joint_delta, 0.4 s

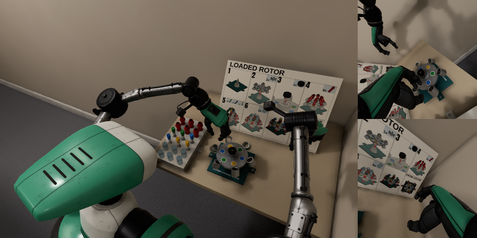R joints -9 126 43 88 99 -66 37, 647 -354 147, 0 0 -100, 98 -19 0, 59, tips 15 10 124, 24 83 126, 6 84 125, -10 40 66, -21 39 59. L joints 126 19 -83 81 114 -68 -21, 554 -91 97, 0 0 -100, -11 99 0, 21, tips 14 -29 124, 24 -65 126, 6 -64 125, -10 -40 64, -22 -40 58. Torso joints 79. Base. Camera 86 -391 806, 47 49 -73, 62 -78 -12

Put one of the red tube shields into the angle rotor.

R502500501500500498500501t500500500i500500500m500500500r500500500l500500500 L543611453629424553707499t500500500i500500499m500500499r500499503l500500501 T499 B500500500
